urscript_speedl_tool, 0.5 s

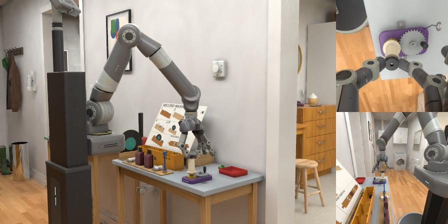R 108 365 1731, 0 100 0, 88 0 47, 19, tips 0 -23 176, 30 95 176, 0 20 178, -30 99 175. Camera 501, 0 9 100, 100 1 0

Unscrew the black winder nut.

speedl(in_tool([0.000, -0.002, -0.001, 0.00, 0.00, -2.09]), a=5)
rq_move(248)
set_thumb([0.000, 0.000, 0.000])
set_index([0.000, 0.000, 0.000])
set_middle([0.000, 0.000, 0.000])
set_ring([0.000, 0.000, 0.000])
